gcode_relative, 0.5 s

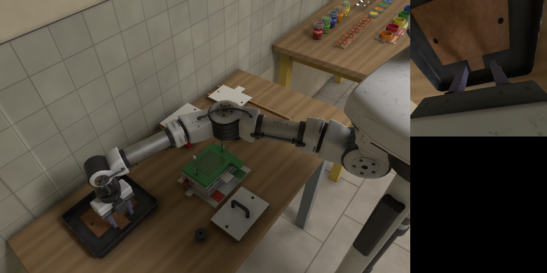R 639 538 35, 0 0 -100, 17 -98 0, 51. Base. Camera 53 582 856, 60 -39 -70, -60 -80 -7

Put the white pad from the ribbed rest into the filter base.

G91 G1 X33.7 Y-91.9 Z33.2 A0.2 B-0.3 C-34.8 S51.0
